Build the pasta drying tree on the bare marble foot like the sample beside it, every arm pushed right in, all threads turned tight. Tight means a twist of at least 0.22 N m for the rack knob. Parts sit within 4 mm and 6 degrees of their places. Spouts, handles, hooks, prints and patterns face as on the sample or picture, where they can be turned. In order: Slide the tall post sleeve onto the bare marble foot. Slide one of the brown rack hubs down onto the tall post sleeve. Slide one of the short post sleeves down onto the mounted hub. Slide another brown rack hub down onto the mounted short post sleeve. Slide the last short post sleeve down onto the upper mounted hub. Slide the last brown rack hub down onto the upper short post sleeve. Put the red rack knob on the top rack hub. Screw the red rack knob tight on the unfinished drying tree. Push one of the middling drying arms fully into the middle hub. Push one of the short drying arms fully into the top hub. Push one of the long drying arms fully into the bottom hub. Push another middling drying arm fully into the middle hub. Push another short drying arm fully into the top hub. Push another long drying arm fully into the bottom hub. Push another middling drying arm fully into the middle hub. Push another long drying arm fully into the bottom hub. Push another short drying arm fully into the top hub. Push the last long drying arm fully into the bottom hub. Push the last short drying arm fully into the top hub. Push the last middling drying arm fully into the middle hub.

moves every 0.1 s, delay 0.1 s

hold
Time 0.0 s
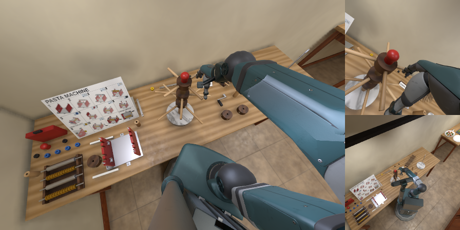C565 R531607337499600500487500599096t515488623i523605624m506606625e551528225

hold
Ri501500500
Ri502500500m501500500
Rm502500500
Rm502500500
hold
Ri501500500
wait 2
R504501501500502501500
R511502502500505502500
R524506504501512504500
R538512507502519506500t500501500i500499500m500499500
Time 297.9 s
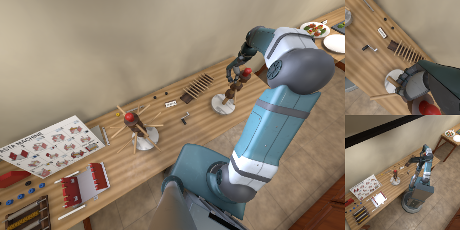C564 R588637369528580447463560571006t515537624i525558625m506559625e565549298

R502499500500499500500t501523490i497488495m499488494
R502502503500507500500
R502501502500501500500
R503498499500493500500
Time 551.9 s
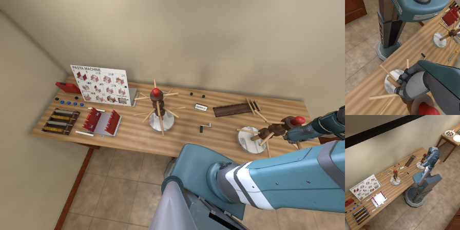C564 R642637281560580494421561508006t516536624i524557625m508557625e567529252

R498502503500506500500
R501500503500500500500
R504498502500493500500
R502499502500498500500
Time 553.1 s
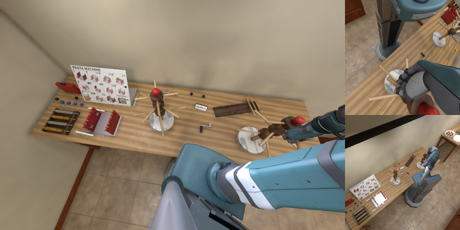C565 R641637281560580493421560509006t516536624i524557625m508557625e568529252

R499502504500505500500
R500501503500501500500
R503498502500494500500
R501499502500499500500
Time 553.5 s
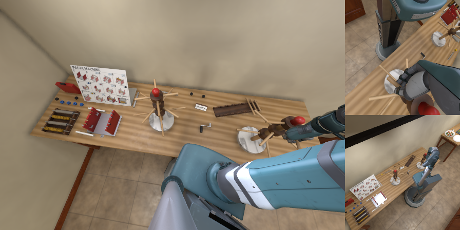C565 R641637282560580493421560509006t516536624i524557625m508557625e568529252

R499502503500505500500
R500501503500500500500
R503498502500494500500
R501499502500499500500
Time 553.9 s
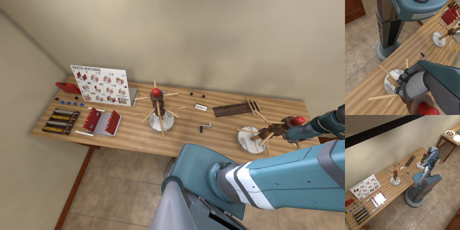C564 R641637282560580493421560509006t516536624i524557625m508557625e568529252

R499502504500505500500
R500501503500501500500
R503498502500494499500
R502499502500498499500
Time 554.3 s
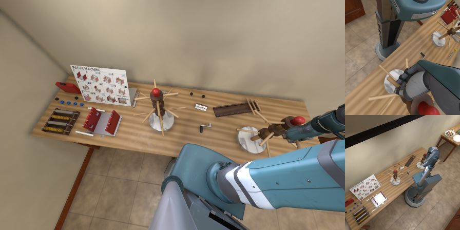C564 R641637282560580493421560509006t516536624i524557625m508557625e568529252

R499502503500505500500
R499502503500503500500
R501500503500498500500
R501499502500497500500
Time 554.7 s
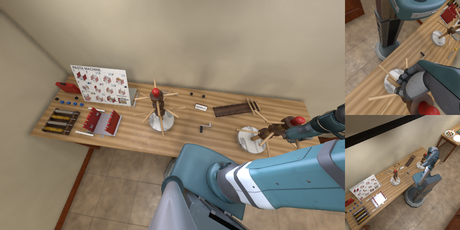C564 R641637282560579492421561511006t516536624i524557625m508557625e568529252

hold
hold
R502499502500498500500m498490494
R502499502500497500500
R500500503500501500500
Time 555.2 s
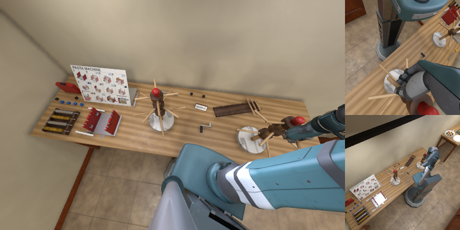C564 R642637282560580494421561509006t516536624i524557625m508557625e568529252

R499502503500505500500
R501500503500500500500
R503498502500494500500
R501499502500498500500
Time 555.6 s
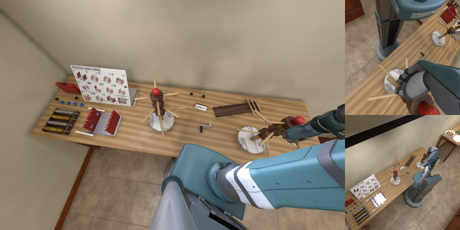C565 R641637282560580492421560510006t516536624i524557625m507557624e568529252

R498502503500505500500
R500501503500501500500
R502498502500494500500
R502498502500496499500
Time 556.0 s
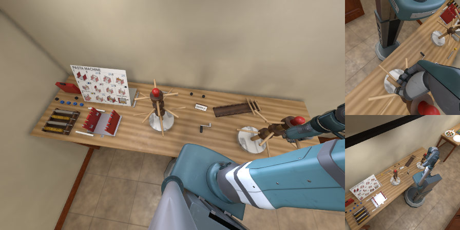C565 R641637282560580492421560510006t516536624i524557625m507557624e568529252

R500500502500501499500
R500500503500502500500
hold
hold
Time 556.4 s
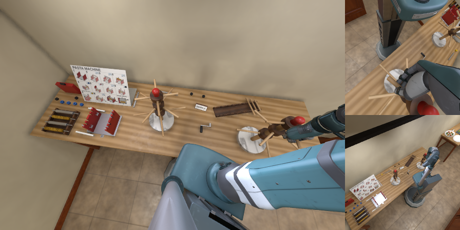C564 R642637282560580493421561510006t516536624i524557625m507558624e568529252

R501500502500498500500
R502499502500497500500
R500501503500501500500
R498502503500505500500
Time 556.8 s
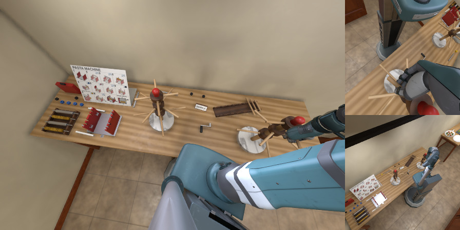C565 R642637282560580494421560508006t516536624i524557625m507558624e568529252

R500500502500500500500
R503498502500494500500i498489496m499490496
R501499502500498499500
R498502503500505499500
